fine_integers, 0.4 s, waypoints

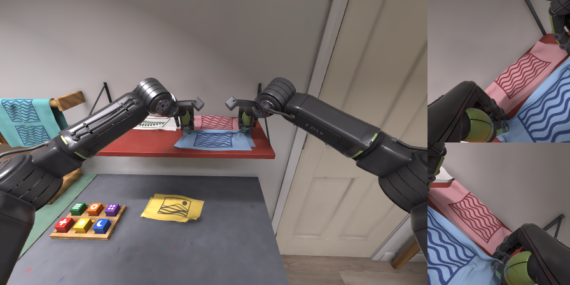R 663 -82 375, 27 6 -96, 94 20 27, 0, tips 16 45 122, 19 59 125, 5 57 125, -13 52 122, -27 54 109. L 662 110 375, 28 -7 -96, -94 21 -29, 0, tips 16 -39 126, 22 -52 126, 2 -51 126, -13 -47 121, -28 -49 109. Base. Head 2 30. Camera 116 3 638, 86 3 -50, 4 -100 0
66317,-8185,37468,18592,22927,3242,0,1570,4532,12177,1940,5863,12532,476,5712,12479,-1268,5204,12189,-2718,5410,10948,66239,10994,37470,-18451,22968,-3452,0,1558,-3878,12563,2201,-5170,12605,203,-5131,12593,-1273,-4713,12144,-2761,-4857,10873,0,0,0,356,5226

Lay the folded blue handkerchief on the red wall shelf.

66413,-8142,37432,18603,22936,3157,0,1819,6572,11173,1999,4255,11879,468,4956,12134,-1269,5242,12191,-2762,5509,10948,66393,10998,37462,-18457,22991,-3355,0,1895,-7260,10965,1888,-3297,11764,426,-4206,12058,-1268,-4731,12112,-2760,-4960,10923,-6,-7,-5,356,5226
